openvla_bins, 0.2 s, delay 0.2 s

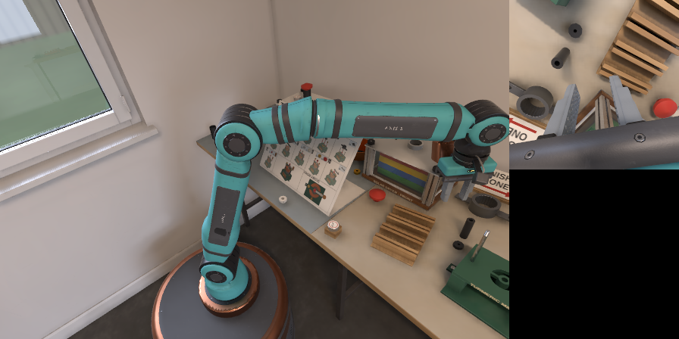R 541 71 756, 16 78 61, -99 10 13, 37. Base. Camera 754, -15 -78 -60

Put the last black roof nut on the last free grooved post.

135 151 133 127 120 123 85 128 128 128
